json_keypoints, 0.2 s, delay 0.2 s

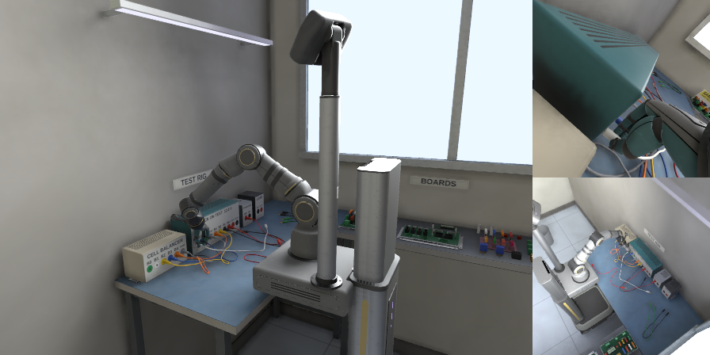R 543 11 53, 16 5 -99, 2 -100 -5, 5, tips 11 29 104, 14 48 105, 2 47 106. Base. Camera -375 999 625, 50 -84 -22, -86 -51 -2
{"arm": {"points": [524.3, 4.6, 171.5, 543.2, 23.5, 53.8, 543.7, -1.8, 52.6], "thumb": [10.8, 29.4, 104.0], "index": [14.1, 47.8, 105.1], "middle": [1.7, 46.8, 105.5]}, "base": [0.0, 0.0, 0.000]}

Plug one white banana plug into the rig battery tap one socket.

{"arm": {"points": [535.0, 7.5, 172.6, 554.5, 23.8, 55.0, 554.9, 3.9, 53.9], "thumb": [15.7, 56.0, 92.0], "index": [16.8, 29.5, 97.1], "middle": [3.6, 36.4, 100.8]}, "base": [0.1, -0.1, 0.000]}
